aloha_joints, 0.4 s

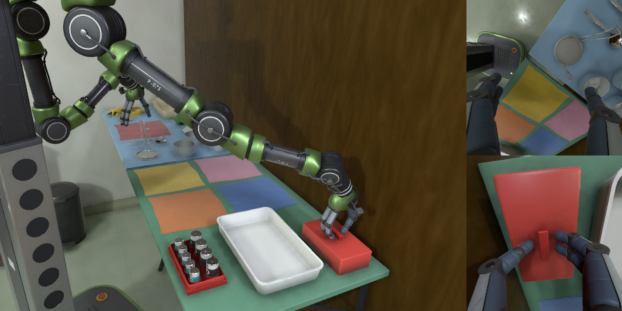R joints 54 47 30 24 -46 139, 505 -758 875, -3 2 -100, -90 44 3, 33, tips 0 -26 145, 12 25 146, -12 25 147. L joints -5 -2 131 -10 -90 -168, 462 202 1026, 0 0 -100, 98 17 0, 126, tips 0 75 145, 12 -74 147, -12 -74 147. Torso joints 698. Base. Camera -408 -1111 1523, 70 60 -40, 66 -75 3
[-0.094, -0.043, 2.295, -0.170, -1.571, -2.934, 1.00, 0.000, 0.075, 0.145, 0.012, -0.074, 0.147, -0.012, -0.074, 0.147, 0.947, 0.822, 0.532, 0.426, -0.796, 2.432, 0.27, 0.000, -0.026, 0.145, 0.012, 0.025, 0.146, -0.012, 0.025, 0.147, 0.698, 0.000, 0.000, 0.000]

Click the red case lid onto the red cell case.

[-0.094, -0.043, 2.295, -0.170, -1.571, -2.934, 1.00, 0.000, 0.075, 0.145, 0.012, -0.074, 0.147, -0.012, -0.074, 0.147, 0.948, 0.821, 0.533, 0.426, -0.797, 2.432, 0.17, 0.000, -0.020, 0.145, 0.012, 0.018, 0.146, -0.012, 0.018, 0.147, 0.698, 0.000, 0.000, 0.000]
